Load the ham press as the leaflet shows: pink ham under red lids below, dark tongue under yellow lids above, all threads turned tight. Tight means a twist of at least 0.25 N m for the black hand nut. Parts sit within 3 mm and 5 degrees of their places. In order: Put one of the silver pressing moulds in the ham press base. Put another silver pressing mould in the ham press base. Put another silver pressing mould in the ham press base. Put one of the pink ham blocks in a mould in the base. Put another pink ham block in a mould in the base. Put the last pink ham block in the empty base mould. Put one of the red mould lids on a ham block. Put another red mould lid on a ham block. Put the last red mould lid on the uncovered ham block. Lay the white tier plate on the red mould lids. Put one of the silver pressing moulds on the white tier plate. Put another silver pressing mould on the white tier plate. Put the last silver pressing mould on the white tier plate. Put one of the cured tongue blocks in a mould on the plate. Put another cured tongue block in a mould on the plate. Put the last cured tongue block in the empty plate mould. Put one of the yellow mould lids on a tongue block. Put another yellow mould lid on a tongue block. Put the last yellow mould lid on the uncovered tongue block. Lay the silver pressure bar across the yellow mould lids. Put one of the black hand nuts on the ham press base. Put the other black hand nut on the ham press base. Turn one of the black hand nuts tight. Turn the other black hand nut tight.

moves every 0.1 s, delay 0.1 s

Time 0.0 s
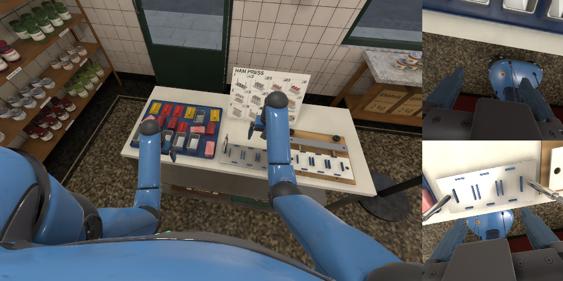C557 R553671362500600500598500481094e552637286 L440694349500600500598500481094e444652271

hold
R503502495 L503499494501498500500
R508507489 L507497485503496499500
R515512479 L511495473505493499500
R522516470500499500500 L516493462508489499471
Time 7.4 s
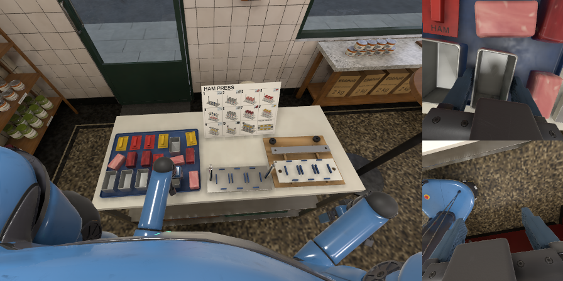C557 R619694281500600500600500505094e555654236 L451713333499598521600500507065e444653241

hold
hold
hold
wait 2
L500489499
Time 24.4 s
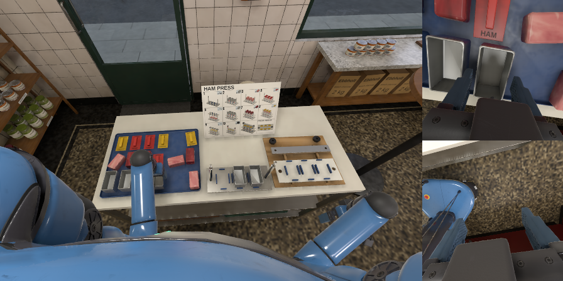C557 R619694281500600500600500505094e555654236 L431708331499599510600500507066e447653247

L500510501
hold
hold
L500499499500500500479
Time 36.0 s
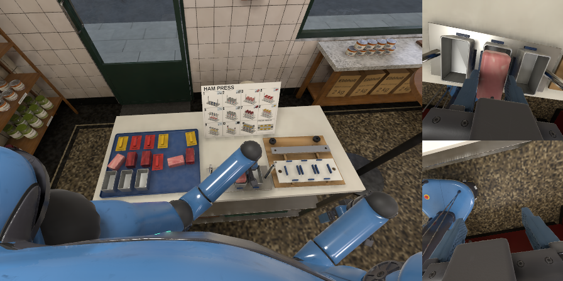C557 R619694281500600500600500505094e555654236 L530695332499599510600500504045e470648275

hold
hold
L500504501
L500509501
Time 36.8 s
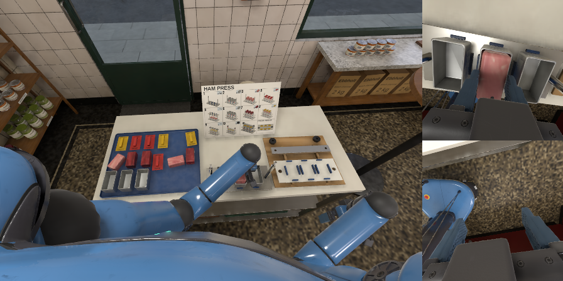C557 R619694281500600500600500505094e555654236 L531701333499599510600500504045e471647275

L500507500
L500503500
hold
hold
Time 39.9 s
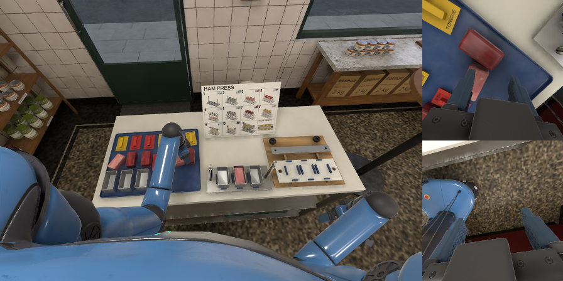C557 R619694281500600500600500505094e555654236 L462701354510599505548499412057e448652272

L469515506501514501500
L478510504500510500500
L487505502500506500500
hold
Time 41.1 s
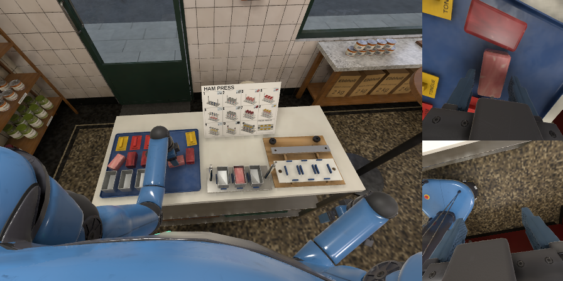C557 R619694281500600500600500505094e555654236 L450710356510599503527500404057e445651274

L501505500
hold
hold
L499499499500500500477
hold
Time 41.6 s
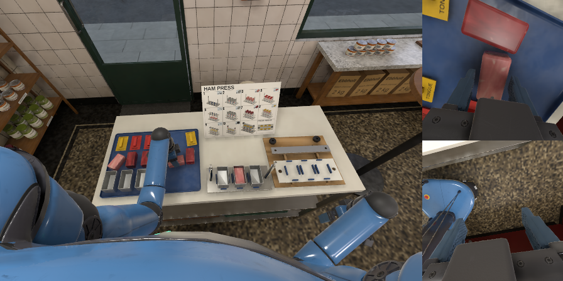C557 R619694281500600500600500505094e555654236 L450712356510599503527500404057e445651274

L500500500
hold
hold
hold
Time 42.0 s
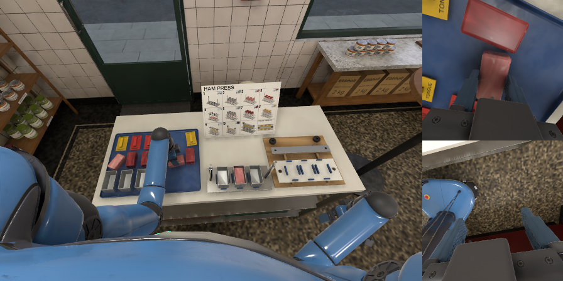C557 R619694281500600500600500505094e555654236 L450712356510599503527500404046e445651274

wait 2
L499489500500498500500
L499477500499496500500
L503467499497491501500
L508461498497485501500
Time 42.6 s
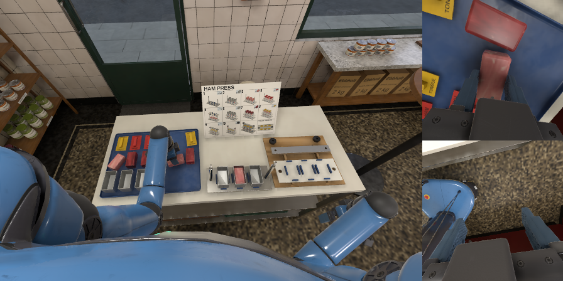C557 R619694281500600500600500505094e555654236 L450709356510599503529500404045e445651274

L519463497498482501500
L530468497498482501500
L540475497499483501500
L548481497501484500500
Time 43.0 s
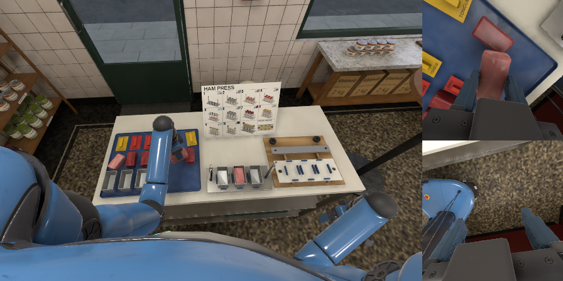C557 R619694281500600500600500505094e555654236 L456693355508600502550497413045e447651276

L551486496501484500500
L552489496502485500500
L552492495502486500500
L552494493501486499500
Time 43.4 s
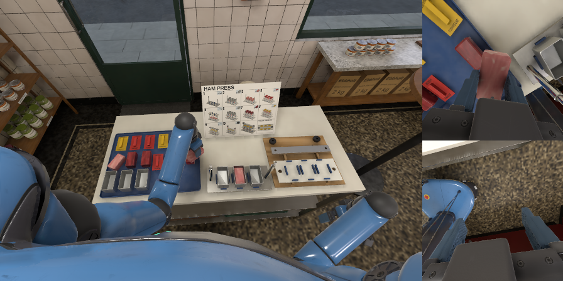C557 R619694281500600500600500505094e555654236 L480685353506600505572499431045e453650277

L552495491501485499500
L552497490501485499500
L551499488501485500500
L551500486500484500500
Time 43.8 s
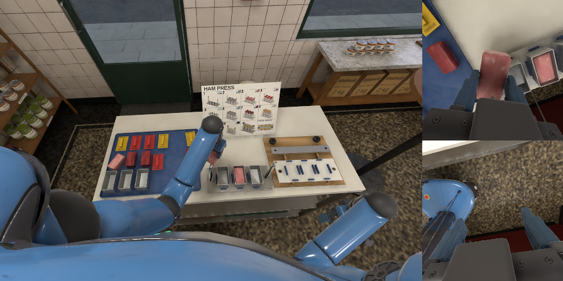C557 R619694281500600500600500505094e555654236 L503683349505600508586500449045e461649279

L550502485500483499500
L549505483500483499500
L548510483500483500500
L548513484500483500500
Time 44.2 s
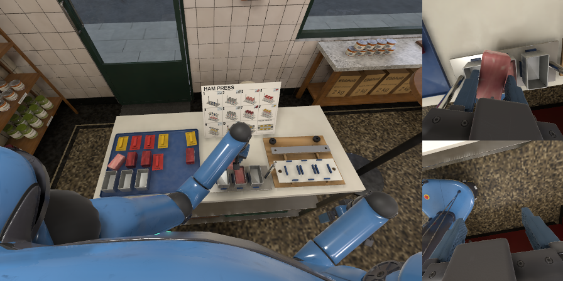C557 R619694281500600500600500505094e555654236 L525685342502600509596501473046e471646281

L544515484501483499500
L537516486501485499500
L527513490501490499500
L517509494500494499500
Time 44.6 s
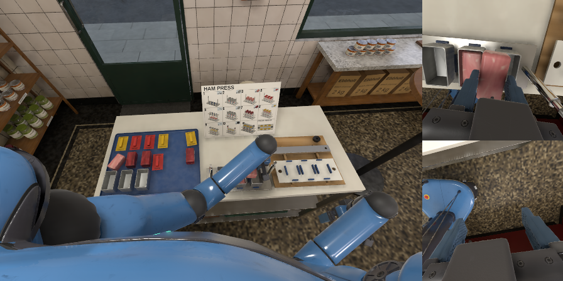C557 R619694281500600500600500505094e555654236 L545692335499599510600501498045e482641281

L509505497500496499500
L504503499
hold
hold
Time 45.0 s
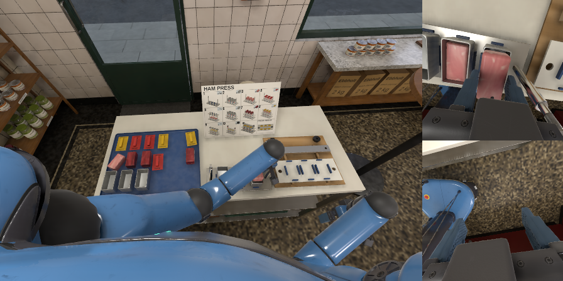C557 R619694281500600500600500505094e555654236 L550695334499599511600500504045e485640282

hold
L502504499
L503509499
L502512500
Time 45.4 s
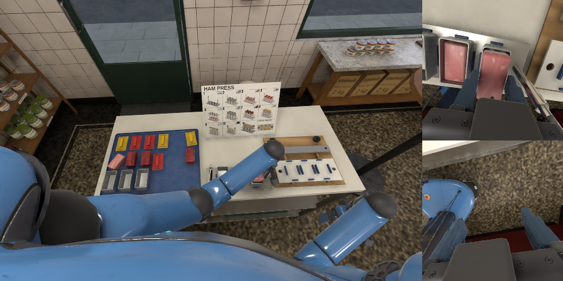C557 R619694281500600500600500505094e555654236 L551696334499599511600500504045e485640282

L500514500
L499514500
L499512500
L500507500
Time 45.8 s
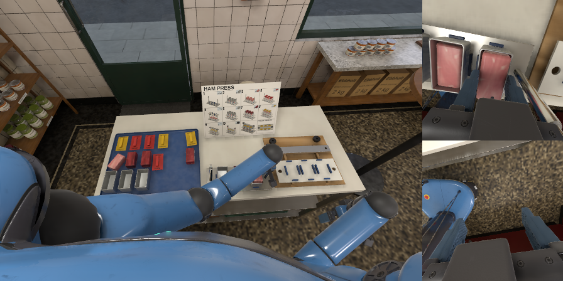C557 R619694281500600500600500505094e555654236 L551702334499599511600500504045e486639282

L500503499
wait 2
L500499500
hold
L500500500500500500512
hold
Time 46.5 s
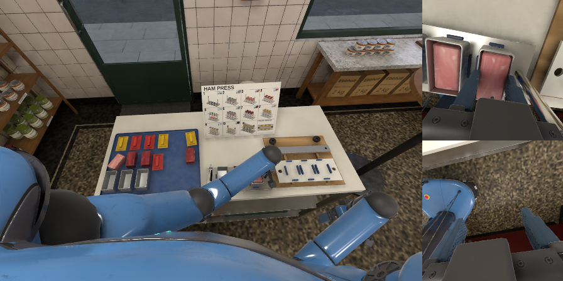C557 R619694281500600500600500505094e555654236 L551704334499599511600500504045e486639282

hold
hold
hold
hold
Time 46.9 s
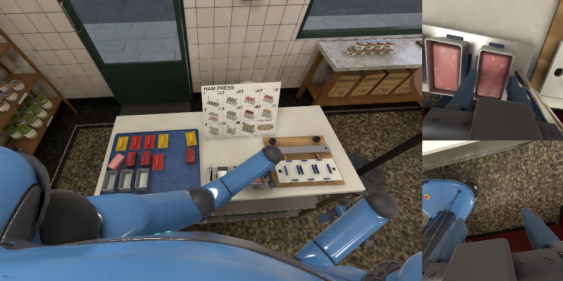C557 R619694281500600500600500505094e555654236 L551704334499599511600500504057e486639282

L499498500
L497489500
L493480501
L482475504500501500500
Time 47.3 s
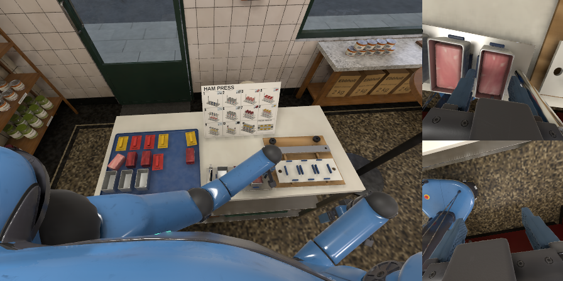C557 R619694281500600500600500505094e555654236 L551702334499599511600500504057e485640282

L468475507500502500500
L457480509500502500500
L450486511499503500500
L447491511499503501500
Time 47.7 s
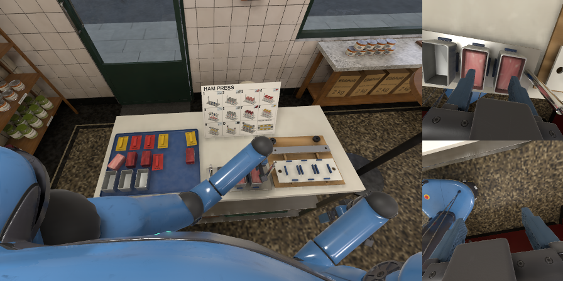C557 R619694281500600500600500505094e555654236 L540693336500599511600500502057e476644280

L446495510500503501500
L446498510500503501500
L446499509500503501500
L446500508500503501500
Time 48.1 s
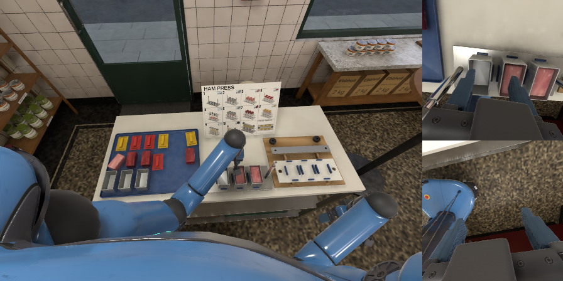C557 R619694281500600500600500505094e555654236 L515689341501599510600500497057e464649276

L445501507500504500500
L445502506500504500500
L445503505500504501500
L446504505501504501500
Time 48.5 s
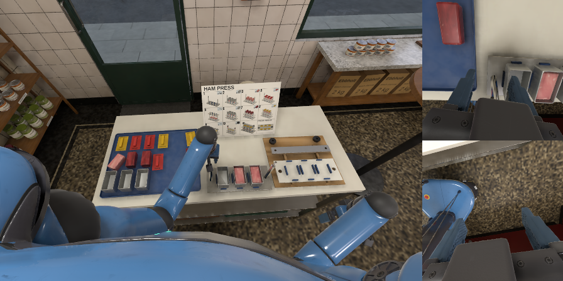C557 R619694281500600500600500505094e555654236 L490689344502599510600499491057e454652270

L446505505501504501500
L446505504500504501500
L446505503500505501500
L446504504500505501500
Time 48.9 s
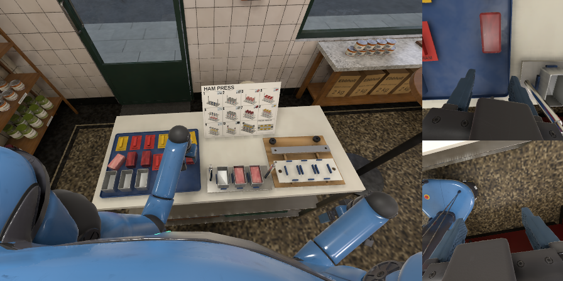C557 R619694281500600500600500505094e555654236 L466691346502599510599499485057e448653265

L446504504500504501500
L445505504501504501500
L445505505501505501500
L446505505500505501500
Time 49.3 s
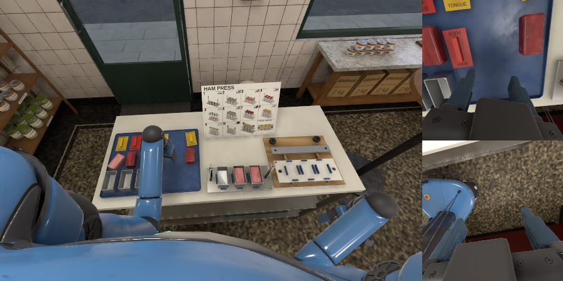C557 R619694281500600500600500505094e555654236 L445693348503599510598499478057e445653264

L446506505500504501500
L446507505500504501500
L446508505500505501500
L446510504500504501500
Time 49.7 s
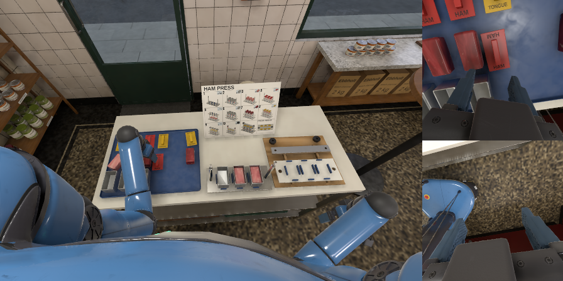C557 R619694281500600500600500505094e555654236 L418695350504599511596500471057e441652269

L446511504500504501500
L446511505500504501500
L447513505499503500500
L449514504499502500500
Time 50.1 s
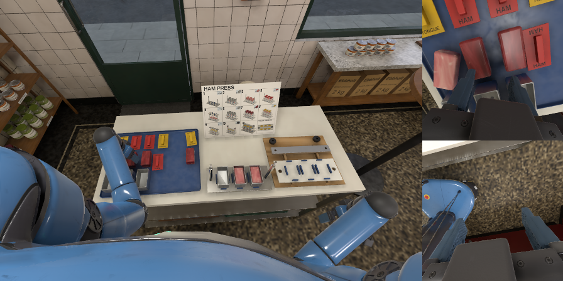C557 R619694281500600500600500505094e555654236 L394700352504599510593500464057e432650277

L452514504500502501500
L464511503
L476508502
L488504502
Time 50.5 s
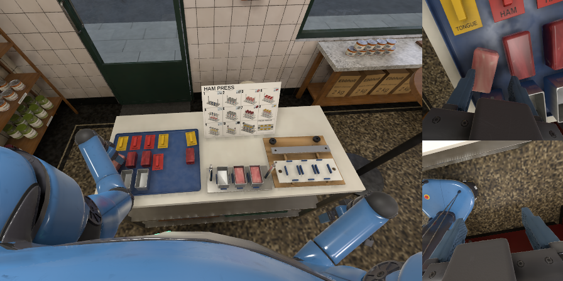C557 R619694281500600500600500505094e555654236 L376706353505599510592499461057e421645285

hold
hold
hold
L500505501500502500500
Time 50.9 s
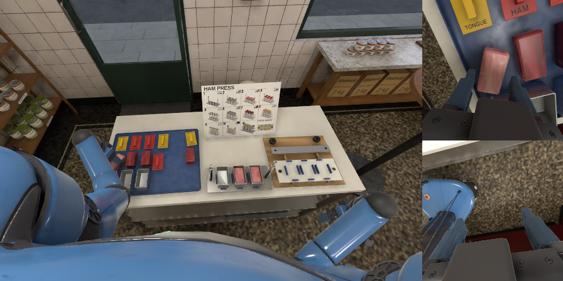C557 R619694281500600500600500505094e555654236 L372707354504599510592500461057e419644286

L500510501500503500500
L500511501
L501509501
L501505501
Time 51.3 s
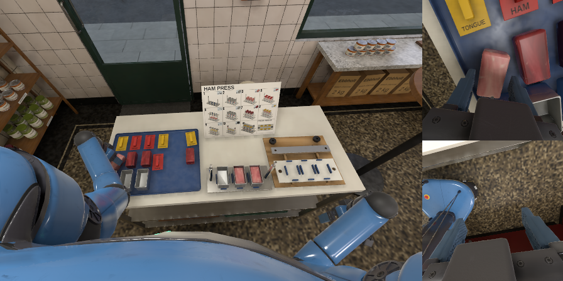C557 R619694281500600500600500505094e555654236 L372711354505599509591500459057e419643287

L500501500
hold
L500499500500500500477
hold
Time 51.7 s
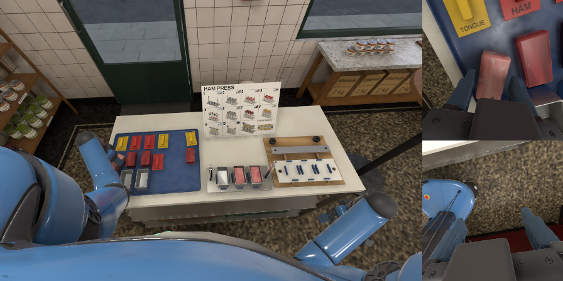C557 R619694281500600500600500505094e555654236 L372712354504599509591500459057e419643287

hold
hold
hold
hold
hold
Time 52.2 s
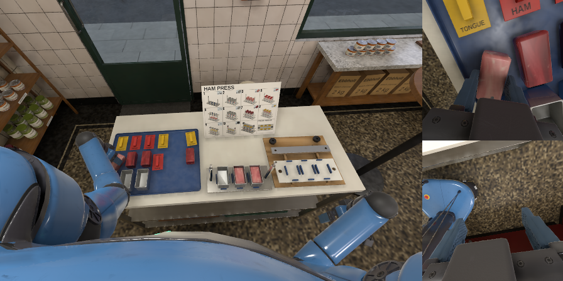C557 R619694281500600500600500505094e555654236 L372712354505599509591500459046e419643287

hold
L499489500501499501500
L499477501502499501500
L503466501503497502500
L510460501504494502500
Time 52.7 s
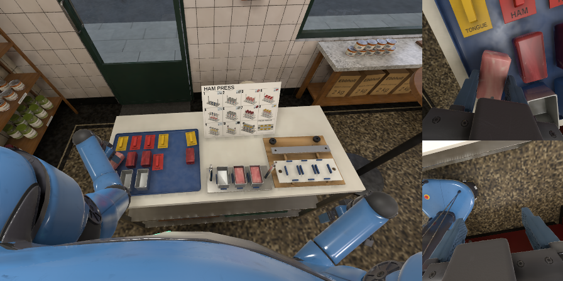C557 R619694281500600500600500505094e555654236 L372705355503599512592502461045e420644286

L524464501503494501500
L537471502502494500500
L546480501500494499500
L552486501499495499500
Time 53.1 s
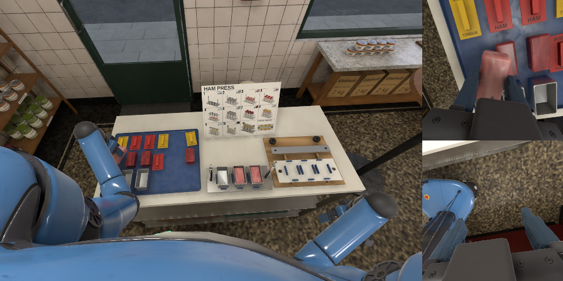C557 R619694281500600500600500505094e555654236 L384691355500599516595505470045e427647281

L554491501499496498500
L555494500499496498500
L555495500499495498500
L555496501498496498500
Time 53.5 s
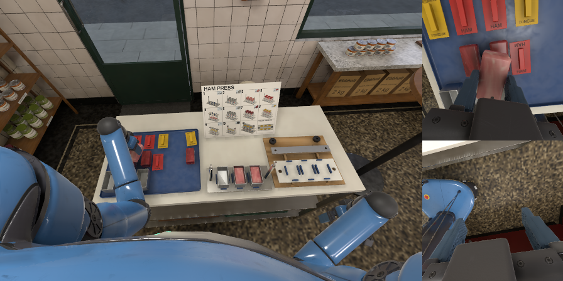C557 R619694281500600500600500505094e555654236 L408687355500599515597503477045e436650276

L555498501498496498500
L555498501499496498500
L555499501499496499500
L555499501498496499500
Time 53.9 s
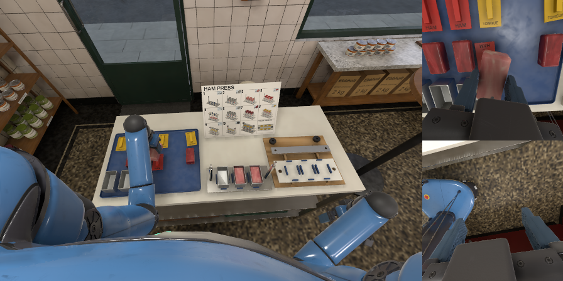C557 R619694281500600500600500505094e555654236 L432686356501599513599501483045e442652273

L555499501499496499500
L555500501499496499500
L555500500499496499500
L555500499500496499500
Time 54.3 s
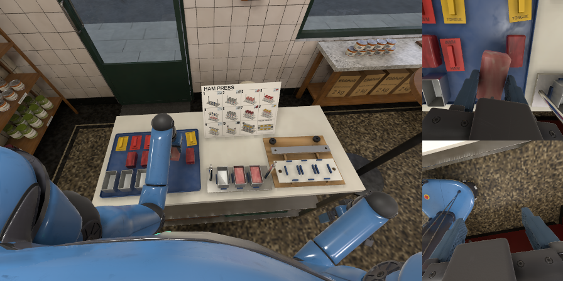C557 R619694281500600500600500505094e555654236 L456686356501599511599500490045e447651274

L555500498500496499500
L554500497500496500500
L554500495500496500500
L555501493500497499500
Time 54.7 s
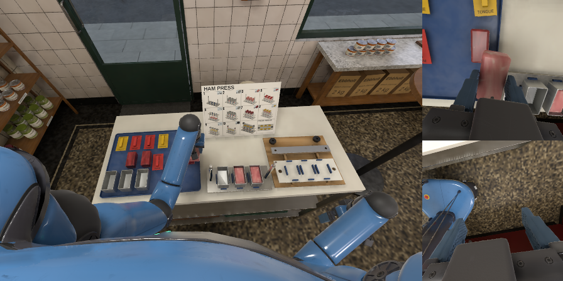C557 R619694281500600500600500505094e555654236 L480686355500599511600501496045e453651276

L554502490500497499500
L552503485500497499500
L547505479500497499500
L539509474500497500500
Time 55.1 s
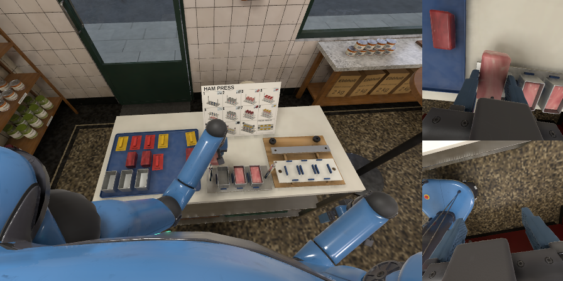C557 R619694281500600500600500505094e555654236 L501687350500599511600500500045e461649278

L525512469
L511513467500499499500
L501511473
L496508481
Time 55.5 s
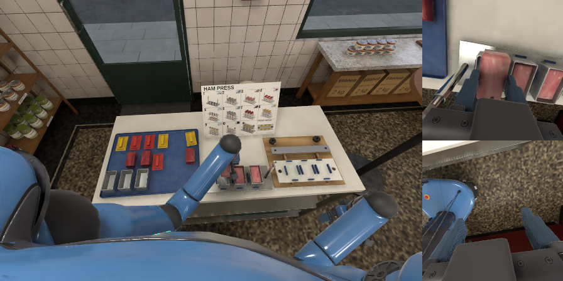C557 R619694281500600500600500505094e555654236 L513692336500599511600500504045e461650272

L496505489
L498503495
L500501498
hold
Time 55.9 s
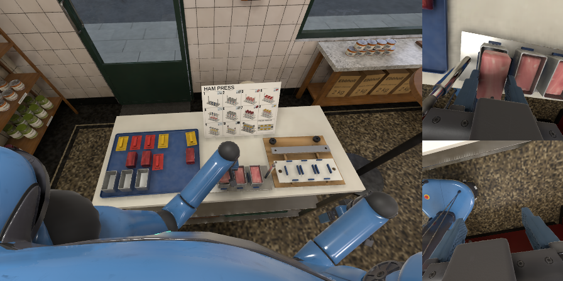C557 R619694281500600500600500505094e555654236 L512694332500599511600500504045e459652268

hold
hold
L497503500
L496509500
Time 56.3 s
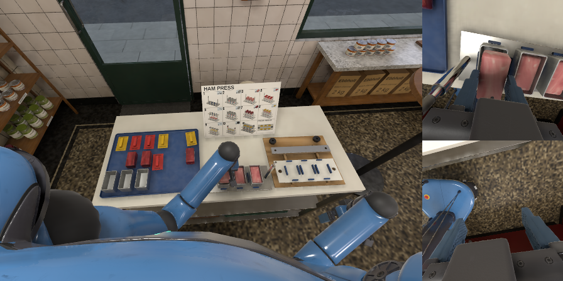C557 R619694281500600500600500505094e555654236 L512695332500599511600500504045e458652268

L497513500
L499515500
L500515500
L500512500
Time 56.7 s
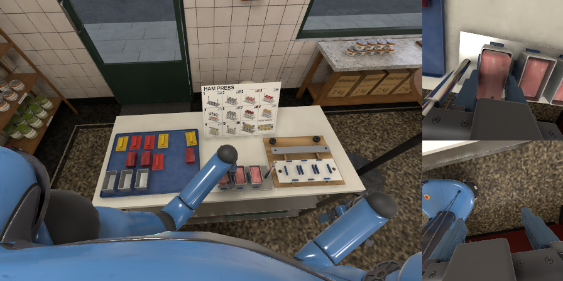C557 R619694281500600500600500505094e555654236 L511701332500599511600500504045e457652267

L500508499
L500504499
hold
hold
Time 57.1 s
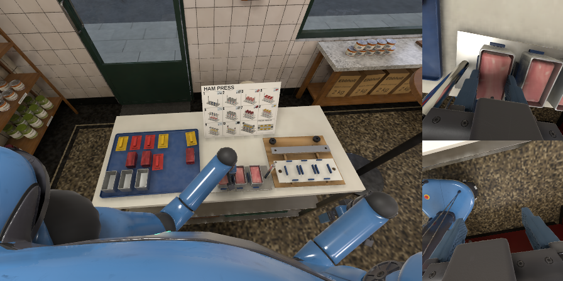C557 R619694281500600500600500505094e555654236 L511704332500599511600500504045e457652266

hold
L500499500500500500512
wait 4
L500500500
L500495501499500501500
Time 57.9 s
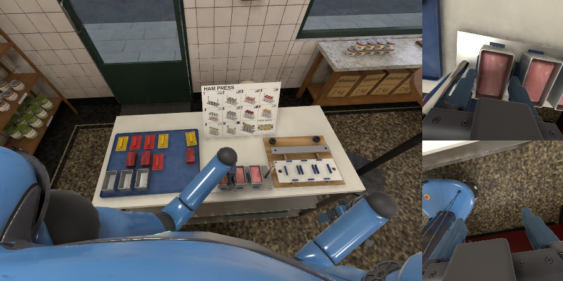C557 R619694281500600500600500505094e555654236 L511704332500599511600500504057e457652266

L500485502
L500475508498499502500
L500469516496498505500
L494470523496498505473
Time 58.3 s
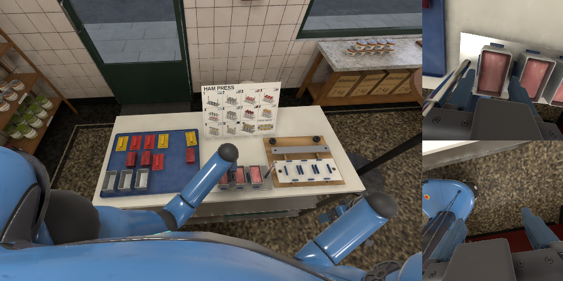C557 R619694281500600500600500505094e555654236 L511698333498600509600502504057e459651269

L484478526498498503500
L472488526501498501500
L461495523505498498500
L453502519507498497500
